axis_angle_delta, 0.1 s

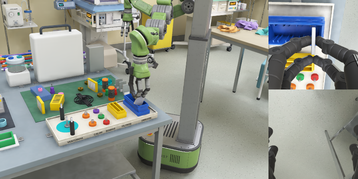R 442 -194 118, 0 0 -100, 1 100 0, 126, tips 18 -74 147, 18 74 147, -18 74 147, -18 -74 147. L 47 778 110, 0 0 -100, -75 66 0, 1, tips 19 8 146, 18 -9 147, -18 -6 146, -18 6 145. Base. Camera -262 1825 650, 27 -86 -43, -95 -31 3

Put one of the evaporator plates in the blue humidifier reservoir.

right position: 0.0 0.0 0.0
left position: 0.4 0.5 0.3; rotation: 0.54 -0.84 -0.10 0.1; gripper: 0.0; thumb: 0.0 -0.7 -0.3; index: 0.0 1.1 -0.4; middle: 0.0 0.8 -0.4; ring: 0.0 -0.8 -0.4
base: 0.0 0.0 0.0
